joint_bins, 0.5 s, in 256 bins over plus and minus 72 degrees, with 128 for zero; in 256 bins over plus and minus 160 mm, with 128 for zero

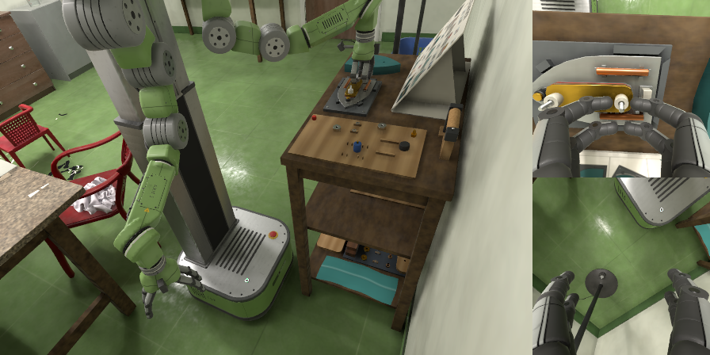R joints 68 -34 38 78 150 99 29, 176 -429 690, 0 0 -100, 60 80 0, 126, tips 18 -74 147, 18 74 147, -18 74 147, -18 -74 147. L joints 35 -11 68 50 129 136 4, 435 447 902, 0 1 -100, -1 100 1, 21, tips 18 18 130, 18 -18 130, -18 -11 130, -18 11 130. Torso joints 738. Base. Camera 692 -651 1483, -42 61 -67, 88 45 -14

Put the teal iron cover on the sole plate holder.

128 128 128 128 128 128 128 255 128 128 128 128 128 128 128 128 128 128 128 128 128 128 132 127 125 132 125 118 128 143 135 128 111 137 128 109 137 128 147 137 128 128 128 128
